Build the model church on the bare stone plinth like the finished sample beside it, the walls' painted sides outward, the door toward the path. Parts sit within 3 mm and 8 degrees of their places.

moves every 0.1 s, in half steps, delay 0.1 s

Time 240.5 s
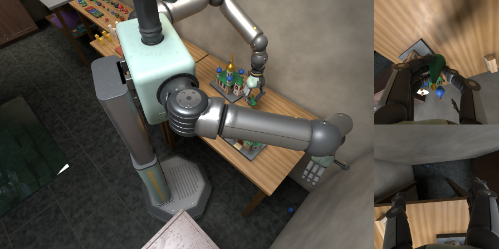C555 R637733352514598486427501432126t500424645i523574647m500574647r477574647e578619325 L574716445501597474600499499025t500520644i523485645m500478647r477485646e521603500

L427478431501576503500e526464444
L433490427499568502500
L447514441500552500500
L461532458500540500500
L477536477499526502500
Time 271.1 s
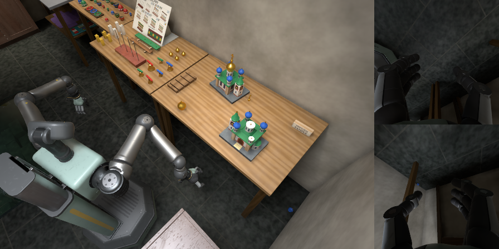C555 R502830375547587516466501594060t500460645i523538647m500538647r477538646e429728415 L273820518500600500508500600069t500544645i523457646m500458647r477457647e244722455

R501536498e498538499 L499536497e504534502
R501542498e498542499 L501538498e504540502
R501542498e498542499 L501538498e504542502
R500542500e497542501 L501540498e503544503
R501540498e497540501 L501538498e506542502
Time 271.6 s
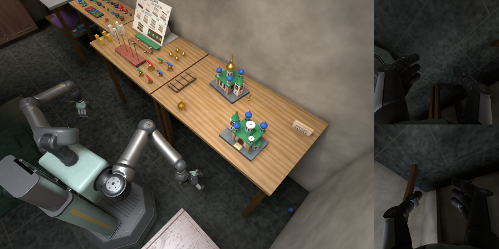C555 R502842375547587516466501594060t500460645i523538647m500538647r477538646e429740415 L273831518500600500508500600069t500544645i523457646m500458647r477457647e244733455

R501540498e497540501 L499538497e506540502
R499536497e497538501 L501532498e504536502
R498532499e497534501 L501530498e502536501
R500526500e498530499 L501524498e502536501
R501518498 L501518498e500526500
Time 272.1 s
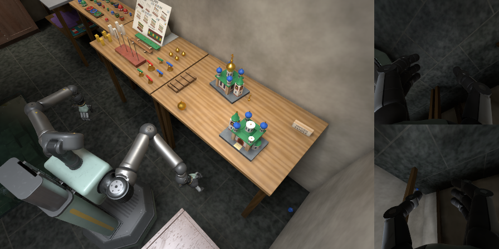C555 R502851374547587516466501594060t500460645i523538647m500538647r477538646e428750415 L273840518500600500508500600069t500544645i523457646m500458647r477457647e244744455

R502512496 L500510500e503516503
R501504498 Le505502504
hold
hold
R501500498
